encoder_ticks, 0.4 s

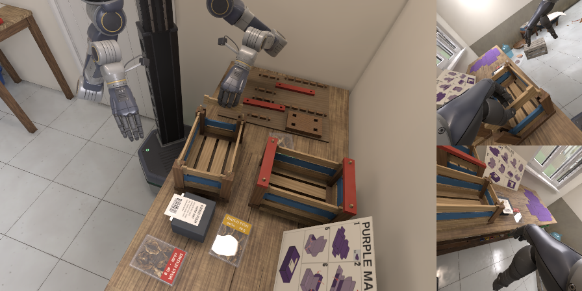R joints 82 28 -76 139 27 -104 18, 357 -235 193, 0 0 -100, 100 0 0, 96, tips 15 -12 123, 21 106 124, 4 106 125, -13 107 122, -28 104 102. L joints 61 57 -79 122 70 -73 4, 388 89 212, -4 -15 -99, -64 76 -9, 3, tips 15 -39 124, 21 -58 125, 4 -55 125, -13 -53 122, -28 -55 109. Torso joints 575. Base. Camera 986 -271 826, -53 32 -78, 44 90 6
2985,2365,1181,3635,2351,869,2254,96,15,-12,123,21,106,124,4,106,125,-13,107,122,-28,104,102,2746,2697,1151,3438,2849,1223,2097,3,15,-39,124,21,-58,125,4,-55,125,-13,-53,122,-28,-55,109,575,0,0,2048

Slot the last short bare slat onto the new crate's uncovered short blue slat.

2985,2365,1181,3635,2351,869,2254,96,15,-12,123,21,106,124,4,106,125,-13,107,122,-28,104,102,2749,2676,1101,3447,2772,1234,2106,0,14,-53,119,20,-49,122,4,-51,123,-12,-51,121,-28,-55,109,575,0,0,2048
